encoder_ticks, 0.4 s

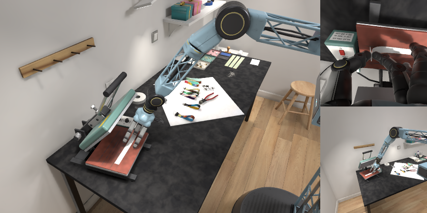R joints -17 75 3 73 -21 8 -70, 903 286 138, 40 12 -91, -29 96 0, 0, tips 0 -18 175, 30 95 176, 0 5 177, -30 95 176. Torso joints 788. Camera 315 1000 1001, 41 -68 -61, -85 -52 0
1850,2899,2079,2879,1813,2141,1256,0,0,-18,175,30,95,176,0,5,177,-30,95,176,788

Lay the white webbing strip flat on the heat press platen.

1851,2904,2085,2870,1810,2152,1251,0,0,-9,172,30,95,176,0,-8,171,-30,95,176,788
